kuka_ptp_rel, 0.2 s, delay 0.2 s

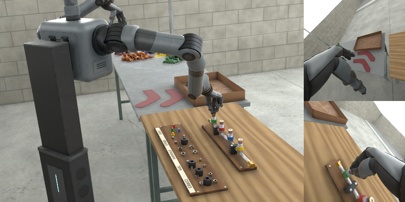R joints 49 75 -95 94 14 -32 102, 573 -370 113, 1 0 -100, 97 -23 1, 0, tips 16 42 123, 24 51 124, 6 48 123, -13 40 65. L joints 48 67 -20 123 63 -97 51, 560 231 531, 0 0 -100, -100 0 0, 96, tips 17 13 122, 29 -106 123, 6 -107 125, -18 -107 121. Torso joints 876. Base. Camera -1036 -1279 841, 73 59 -34, 61 -79 -7

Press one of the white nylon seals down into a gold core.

R: PTP_REL {A1 -0.55, A2 -0.59, A3 0.20, A4 -0.96, A5 -0.42, A6 0.43, A7 0.23}
R: SET_index({index_x -0.1, index_y -2.6, index_z -0.2})
R: SET_ring({ring_x 0.0, ring_y 0.0, ring_z -1.3})
L: PTP_REL {A1 -0.79, A2 0.45, A3 0.76, A4 0.62, A5 0.24, A6 0.14, A7 0.03}
